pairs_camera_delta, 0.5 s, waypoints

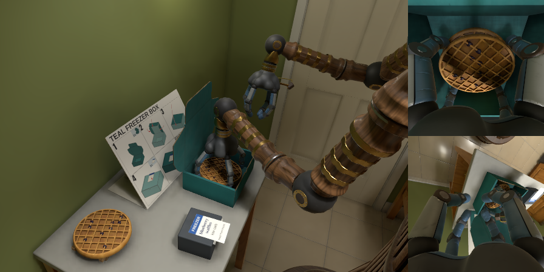R 217 -98 1254, -23 93 30, -71 5 -70, 43, tips 0 -31 179, 32 0 179, 0 31 179, -32 0 179. L 63 136 1193, -4 81 58, 94 -17 29, 167, tips 0 96 181, 90 2 180, -1 -90 180, -91 2 180. Base. Camera 1671, 4 -81 -59

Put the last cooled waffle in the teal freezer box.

R: position x=+0 y=+0 z=+0 grip=+1 thumb thumb_x=+0 thumb_y=+0 thumb_z=+0 index index_x=+0 index_y=+0 index_z=+0 middle middle_x=+0 middle_y=+0 middle_z=+0 ring ring_x=+0 ring_y=+0 ring_z=+0 | L: position x=-2 y=-51 z=-68 rotation rx=+0.1 ry=+0.0 rz=+0.0 grip=+20 thumb thumb_x=+0 thumb_y=+10 thumb_z=-1 index index_x=+15 index_y=-1 index_z=+0 middle middle_x=+0 middle_y=-14 middle_z=+0 ring ring_x=-15 ring_y=-1 ring_z=-1 | base forward=+0 left=+0 turn_left=+0.0
